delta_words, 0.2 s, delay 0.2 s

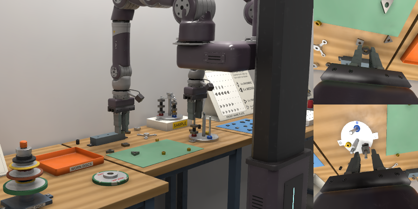R 158 348 1698, -1 100 0, -71 0 -71, 35. L -134 375 1571, -1 100 1, -71 0 -70, 24. Base. Camera 446, 0 17 98, 100 0 0

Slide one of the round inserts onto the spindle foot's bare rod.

R right 40 up 46 away 18 close 5 L right 94 up 25 away 27 tipaway 0 close 24 B500500500
